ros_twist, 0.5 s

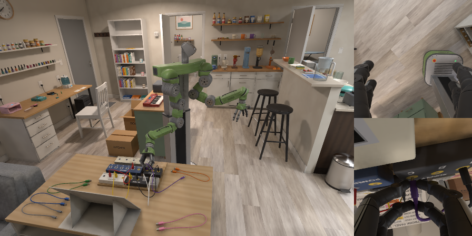R 279 -589 857, 61 -60 -53, 76 64 15, 8, tips 18 -11 146, 18 13 146, -18 5 140, -18 -6 140. L 362 385 980, 0 0 -100, 0 -100 0, 126, tips 18 74 147, 18 -74 147, -18 -74 147, -18 74 147. Base. Camera 1329 -1071 1775, -73 54 -43, 61 79 -4

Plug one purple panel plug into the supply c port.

right_twist: {linear: {x: 0.001, y: 0.002, z: 0.001}, angular: {x: -0.03, y: 0.03, z: 0.00}}
right_gripper: {position: 0.007}
right_thumb: {thumb_x: -0.001, thumb_y: -0.009, thumb_z: 0.007}
right_index: {index_x: 0.000, index_y: 0.013, index_z: 0.007}
right_middle: {middle_x: 0.000, middle_y: 0.000, middle_z: 0.000}
right_ring: {ring_x: 0.000, ring_y: 0.000, ring_z: 0.000}
left_twist: {linear: {x: 0.000, y: 0.000, z: 0.000}, angular: {x: 0.00, y: 0.00, z: 0.00}}
left_gripper: {position: 0.126}
left_thumb: {thumb_x: 0.000, thumb_y: 0.000, thumb_z: 0.000}
left_index: {index_x: 0.000, index_y: 0.000, index_z: 0.000}
left_middle: {middle_x: 0.000, middle_y: 0.000, middle_z: 0.000}
left_ring: {ring_x: 0.000, ring_y: 0.000, ring_z: 0.000}
cmd_vel: {linear: {x: 0.000, y: 0.000}, angular: {z: 0.000}}
